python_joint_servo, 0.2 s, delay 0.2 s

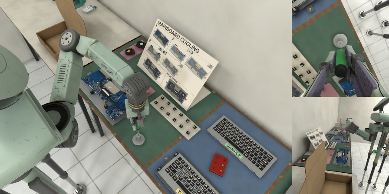R joints -51 110 65 134 57 92 31, 495 -122 161, -2 -1 -100, -87 49 1, 20. Torso joints 616. Base. Camera 227 -493 974, 38 45 -81, 76 -65 0
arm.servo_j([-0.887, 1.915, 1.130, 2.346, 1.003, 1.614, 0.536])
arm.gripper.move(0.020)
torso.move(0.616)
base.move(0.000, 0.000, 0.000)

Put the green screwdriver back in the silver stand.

arm.servo_j([-0.884, 1.898, 1.173, 2.373, 1.045, 1.586, 0.527])
arm.gripper.move(0.000)
